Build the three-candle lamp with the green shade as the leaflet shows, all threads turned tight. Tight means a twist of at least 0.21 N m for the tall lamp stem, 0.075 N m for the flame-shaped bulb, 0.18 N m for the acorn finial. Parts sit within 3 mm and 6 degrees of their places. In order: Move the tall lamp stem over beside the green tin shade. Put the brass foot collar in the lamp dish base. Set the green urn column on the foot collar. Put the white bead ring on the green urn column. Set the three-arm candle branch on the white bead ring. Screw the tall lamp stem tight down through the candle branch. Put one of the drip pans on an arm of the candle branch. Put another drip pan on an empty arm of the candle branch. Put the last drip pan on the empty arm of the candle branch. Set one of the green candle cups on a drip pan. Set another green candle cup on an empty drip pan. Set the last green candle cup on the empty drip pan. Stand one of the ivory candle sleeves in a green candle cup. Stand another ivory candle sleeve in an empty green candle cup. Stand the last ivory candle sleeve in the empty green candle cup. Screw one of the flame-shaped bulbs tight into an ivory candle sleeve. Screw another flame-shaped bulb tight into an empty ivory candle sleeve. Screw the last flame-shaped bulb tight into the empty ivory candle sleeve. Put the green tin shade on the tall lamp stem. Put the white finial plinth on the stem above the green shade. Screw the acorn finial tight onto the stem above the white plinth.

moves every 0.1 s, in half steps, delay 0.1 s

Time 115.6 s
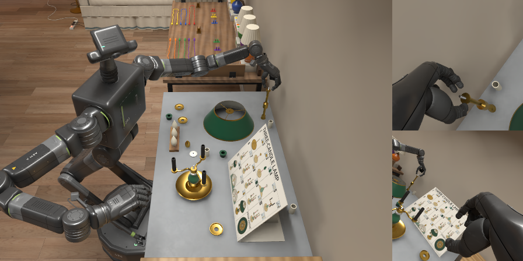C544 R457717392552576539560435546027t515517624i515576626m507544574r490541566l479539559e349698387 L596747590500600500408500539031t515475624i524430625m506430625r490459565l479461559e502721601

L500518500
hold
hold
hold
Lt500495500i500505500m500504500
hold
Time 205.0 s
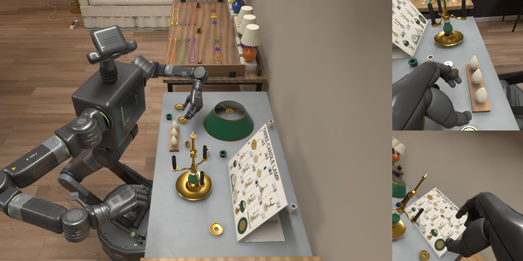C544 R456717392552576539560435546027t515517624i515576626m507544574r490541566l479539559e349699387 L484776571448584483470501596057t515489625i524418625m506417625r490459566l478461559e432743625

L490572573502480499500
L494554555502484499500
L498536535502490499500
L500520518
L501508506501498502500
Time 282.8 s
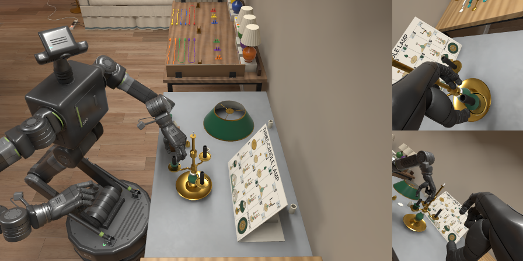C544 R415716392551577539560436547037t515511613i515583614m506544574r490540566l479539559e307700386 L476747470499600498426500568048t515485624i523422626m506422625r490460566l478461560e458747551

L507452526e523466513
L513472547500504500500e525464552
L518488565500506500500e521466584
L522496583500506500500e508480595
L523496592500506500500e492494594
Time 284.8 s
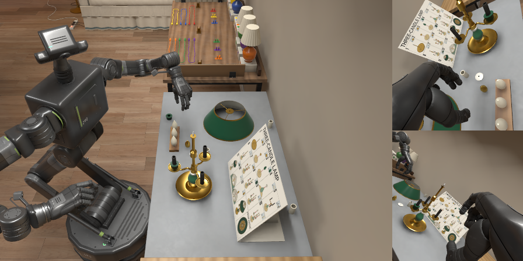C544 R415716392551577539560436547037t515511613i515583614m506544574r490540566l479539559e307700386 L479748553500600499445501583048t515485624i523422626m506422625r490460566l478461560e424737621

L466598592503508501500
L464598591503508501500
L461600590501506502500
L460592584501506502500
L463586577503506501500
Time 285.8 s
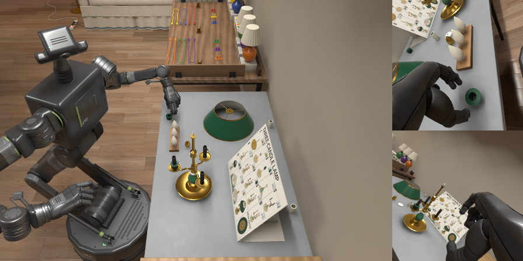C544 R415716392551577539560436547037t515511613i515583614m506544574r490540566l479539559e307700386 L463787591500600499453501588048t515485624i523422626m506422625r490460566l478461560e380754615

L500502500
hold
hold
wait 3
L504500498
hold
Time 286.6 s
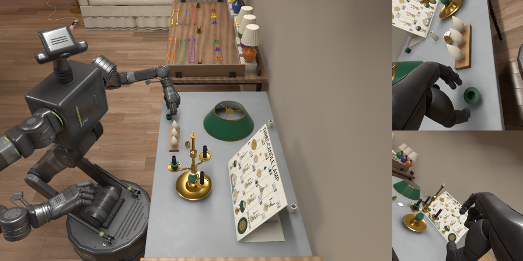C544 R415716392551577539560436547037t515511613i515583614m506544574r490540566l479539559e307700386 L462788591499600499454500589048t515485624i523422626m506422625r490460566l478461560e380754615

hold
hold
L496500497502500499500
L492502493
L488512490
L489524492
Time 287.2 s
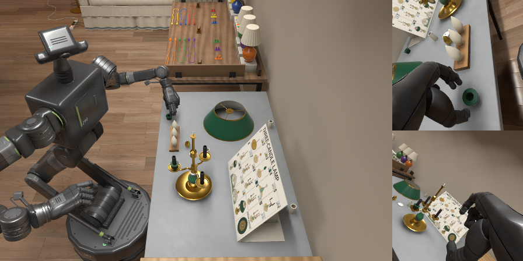C544 R415716392551577539560436547037t515511613i515583614m506544574r490540566l479539559e307700386 L461788590500600500454500589048t515485624i523422626m506422625r490460566l478461560e379754615

L493534495
L499538498
L502530499
L502518499
hold
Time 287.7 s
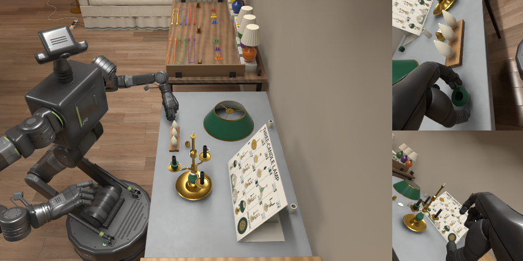C544 R415716392551577539560436547037t515511613i515583614m506544574r490540566l479539559e307700386 L460796589500600500454500589048t515485624i523422626m506422625r490460566l478461560e376756612

hold
hold
L503500501500502500500t500494500i500505500m500505500
hold
L503500501500500500500t500494500i500505500m500505500
L502498499500498500500t500496500i500506500m500505500
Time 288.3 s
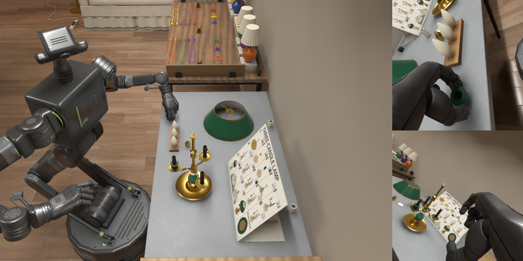C544 R415716392551577539560436547037t515511613i515583614m506544574r490540566l479539559e307700386 L460797589500600500455500589038t515480624i523426626m506426625r490460566l478461560e376756612

Lt500496500i500506500m500505500
Lt500496500i500506500m500505500
Lt500501500i500503500m500505500
Lt501496499i500503499m500501499
Lt501489497i500505498m500503498r500500498l501499498
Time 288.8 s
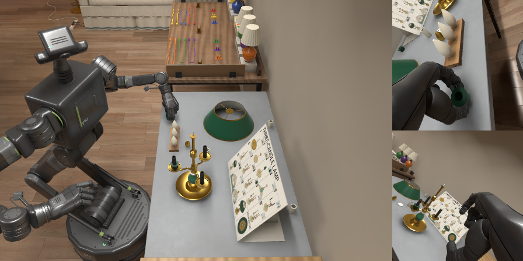C544 R415716392551577539560436547037t515511613i515583614m506544574r490540566l479539559e307700386 L460797589500600500454500589031t515479625i524432626m506432626r490460566l478461560e376756612

Lt502482496i499506498m500505498r500500497
Lt501483496i499507498m500506498l501499497
Li499508498m500507498r500500497
L503496501i499509498r500500497l501500498
L503486501l500500498
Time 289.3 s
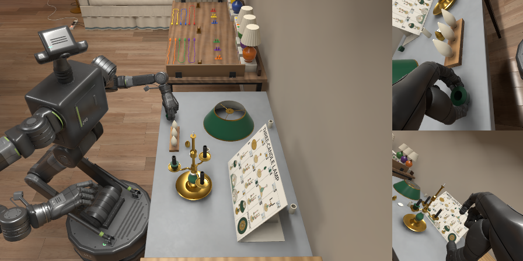C544 R415716392551577539560436547037t515511613i515583614m506544574r490540566l479539559e307700386 L460797589500600500454500589028t515475624i524432625m506432625r490460562l479460556e376756612

L500472500r500500497l500500498
L503456496
L507442487r500499497l500499498
L517434471
L529430447e548498511
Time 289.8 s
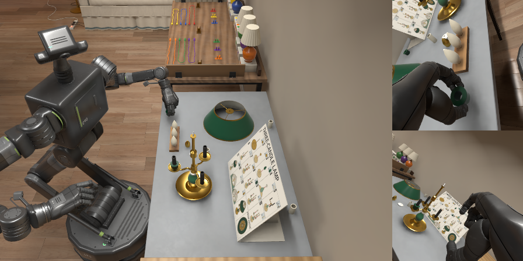C544 R415716392551577539560436547037t515511613i515583614m506544574r490540566l479539559e307700386 L461786587500600500454500589028t515475624i524432625m506432625r490459558l478460553e378754614

L540430425t502485497r500499498l500499498
L548430410
L552430401
L554428396t502485496r500498499
L556430395
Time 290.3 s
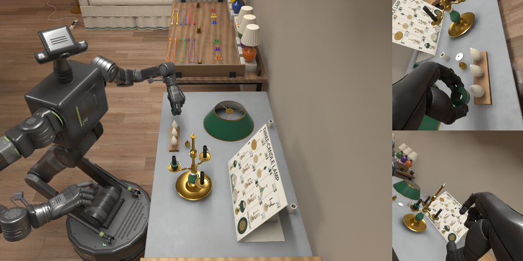C544 R415716392551577539560436547037t515511613i515583614m506544574r490540566l479539559e307700386 L472768565500600501454499589028t515475624i524432625m506432625r490458556l478458551e398752618

L553432398e628472481
L552432399e626468469
L551434402e622470453
L553434403e616472438
L553436398e611480418
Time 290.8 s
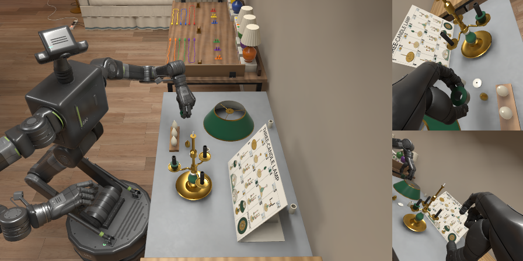C544 R415716392551577539560436547037t515511613i515583614m506544574r490540566l479539559e307700386 L484752541500600501454499589028t515475624i524432625m506432625r490457556l478458551e432743613

L556438395
L555452393
L553468394
R501498502 L554482396
L553494398
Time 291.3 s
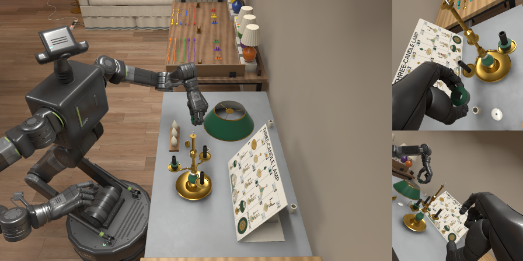C544 R415716392551577539561436547037t515511613i515583614m506544574r490540566l479539559e307700386 L498739514500600501454499589028t515475624i524432625m506432625r490457556l478458551e457737588

L552502399
L548510405
L541520423
L532524443
L519520468
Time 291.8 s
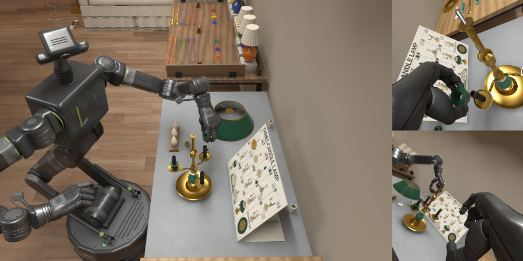C544 R415716392551577539561436547037t515511613i515583614m506544574r490540566l479539559e307700386 L512740487499600501454499589028t515475624i524432625m506432625r490457556l478458551e466733565

L509512486
L504504498
hold
hold
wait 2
L499498503
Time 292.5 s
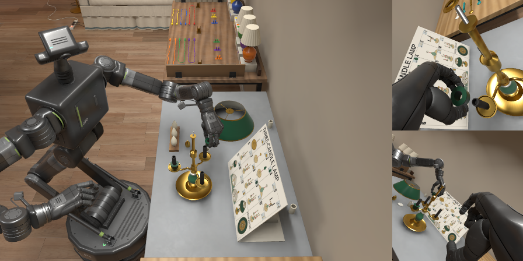C544 R415716392551577539561436547037t515511613i515583614m506544574r490540566l479539559e307700386 L514743484500600500454500589028t515475624i524432625m506432625r490457556l478458551e467734561

L497498504
hold
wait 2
L497500504
L494500505
L492502506
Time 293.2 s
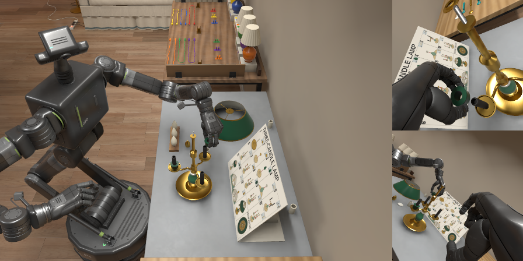C544 R415716392551577539560436547037t515511613i515583614m506544574r490540566l479539559e307700386 L513743484500600500454500589028t515475624i524432625m506432625r490457556l478458551e466734561

L491502505
L491504505
L491504505t503485497i498509498
L494506505
L494506505
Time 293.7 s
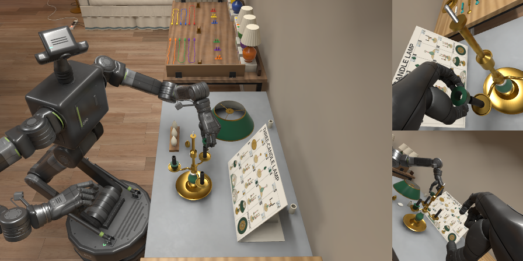C544 R415716392551577539560436547037t515511613i515583614m506544574r490540566l479539559e307700386 L510744485500600500454500589028t516475624i524432625m506432625r490457556l478458551e466735563

L493506504
L495506503
L497506504
L499506503
L499506503
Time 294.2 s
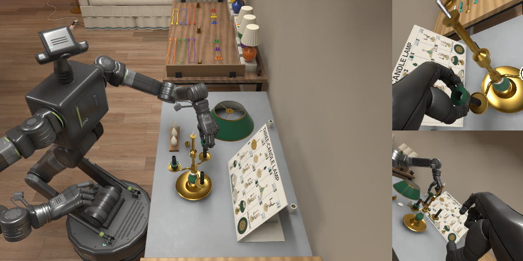C544 R415716392551577539560436547037t515511613i515583614m506544574r490540566l479539559e307700386 L509746485500600500454500589028t516476624i524432625m506432625r490457556l478458551e465737564

hold
L501502502t500485496
L501502502
L500504500
hold
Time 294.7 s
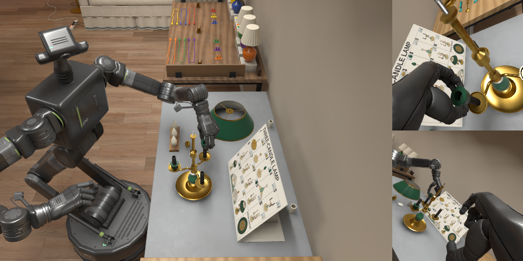C544 R415716392551577539560436547037t515511613i515583614m506544574r490540566l479539559e307700386 L509747485500600500454500589028t516475624i524432625m506432625r490457556l478458551e464738564

L501502502
L499502503
L499504503
L501504502
L501504502
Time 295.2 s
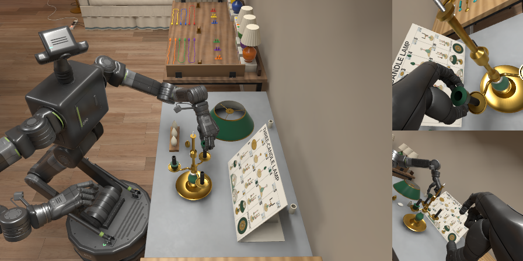C544 R415716392551577539560436547037t515511613i515583614m506544574r490540566l479539559e307700386 L509749485500600500454500589028t515476624i524432625m506432625r490457556l478458551e464738564

L501504502
L499504503
hold
hold
L501500502
L501502502
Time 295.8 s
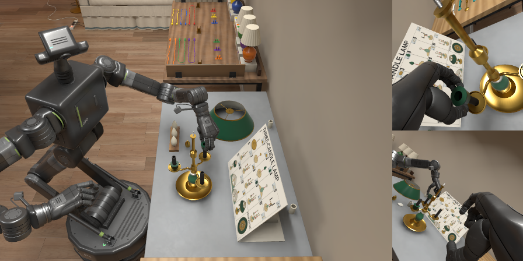C544 R415716392551577539560436547037t515511613i515583614m506544574r490540566l479539559e307700386 L509750485500600500454500589028t515476624i524432625m506432625r490457556l478458551e463739565

L501510502
L499518503
L499526503
L501532502
L501534502
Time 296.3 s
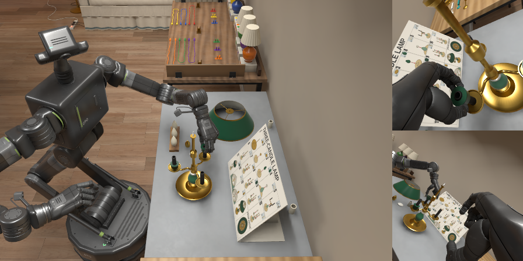C544 R415716392551577539560436547037t515511613i515583614m506544574r490540566l479539559e307700386 L509753485500600500454500589028t515476624i524432625m506432625r490457556l478458551e462741565

L501534502
L501530502
L501526502
L501520502
L501514502
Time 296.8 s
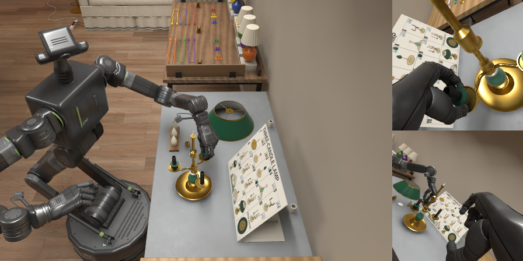C544 R415716392551577539560436547037t515511613i515583614m506544574r490540566l479539559e307700386 L509763485500600500454500589028t515476624i524432625m506432625r490457556l478458551e460744566

hold
L501502502
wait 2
Lt500492498i499504499m500503499
L501500502500502500500t500501500i500501500m500501500
Li500499500m500499500
L501500502500500500500t500501500i500498500m500498500
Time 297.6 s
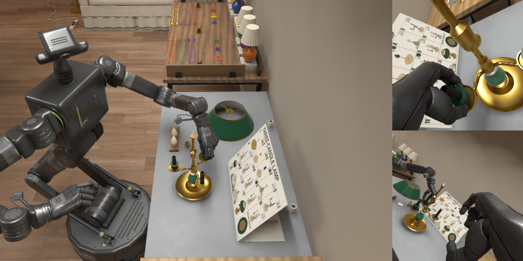C544 R415716392551577539560436547037t515511613i515583614m506544574r490540566l479539559e307700386 L509764485500600500454500589030t515477624i524432625m506432625r490457556l478458551e459745566

L499500503500498500500t500501500i500497500m500497500
L499500503t500502500i500497500m500497500
Lt500504500i500496500m500496500
Lt500503500r500501502l500500503
Lr500502506l500501503
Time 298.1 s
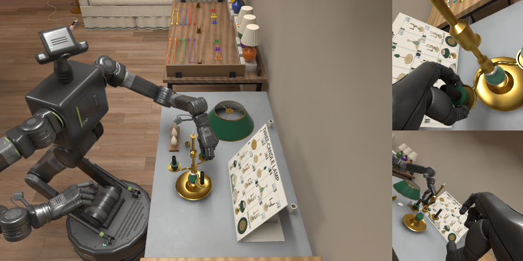C544 R415716392551577539560436547037t515511613i515583614m506544574r490540566l479539559e307700386 L509764485500600500454500589037t515479624i524428626m506428625r490457556l478458551e459745566

Lr500502504l501502506
R506496504498498501500 Lr500502506l501501503
R513494504494494505500 Lr500501505l500500503
R523492506489492510500 Ll500500502
R536490509486490512500
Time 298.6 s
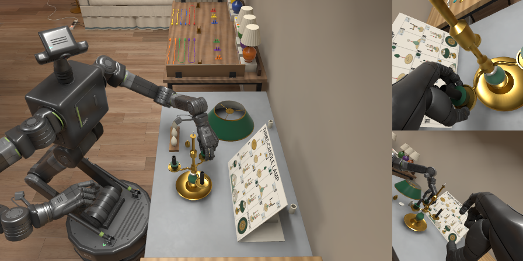C544 R416716392549578539560438550037t515511613i515583614m506544574r490540566l479539559e309700385 L509764485500600500454500589040t515481624i524426626m507426625r490460563l478460557e459745566

R546488510482488514500 Lr500500501
R556484512481488516500 Ll500500501
R565480516479488515500
R573476519478492514500 Ll500501501
R577472523480494513500 Ll501501501
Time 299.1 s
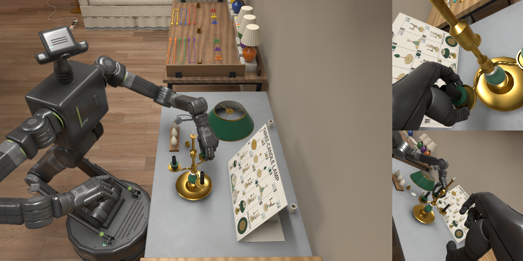C544 R428713394534589530561455565037t515511613i515583614m506544574r490540566l479539559e326697375 L509764485500600501454500589040t515481624i524426626m507426625r490460566l478460559e459745566

R583470529483498511500e608502474 Le500500500
R586466532486502507500e612514483
R586466537491506505500e612516490
R583462538494508501500e607520499
R576464538498510501500e602522506
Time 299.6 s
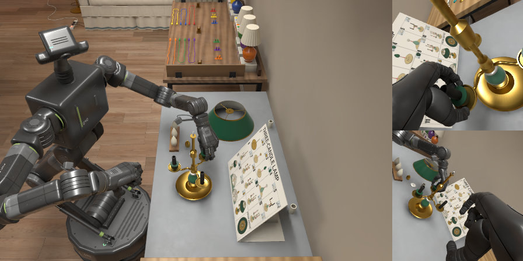C544 R450706401525595517564470570037t515511613i515583614m506544574r490540566l479539559e355698369 L510764485500600501454500589040t515481624i524426626m507426625r490460566l479461560e459745566

R568468537504512500500e594526512
R559472532506512499500e580528515
R549476529508512498500e567526517
R540480525509510500500e554522517
R528484519507508501500e539516514
